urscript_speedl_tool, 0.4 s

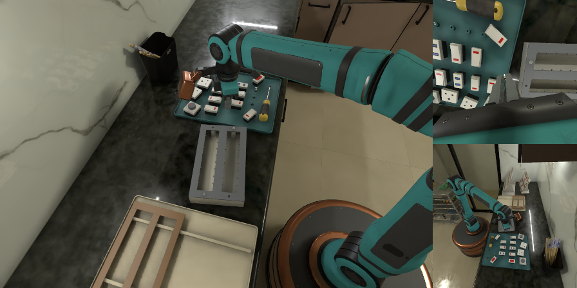R 22 589 574, 1 100 0, 16 0 -99, 8. Base. Camera 692, -2 82 57, 100 3 0

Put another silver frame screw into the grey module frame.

speedl(in_tool([-0.116, 0.071, 0.019, 0.01, -0.01, -0.71]), a=5)
rq_move(255)
set_base([0.000, 0.000, 0.000])
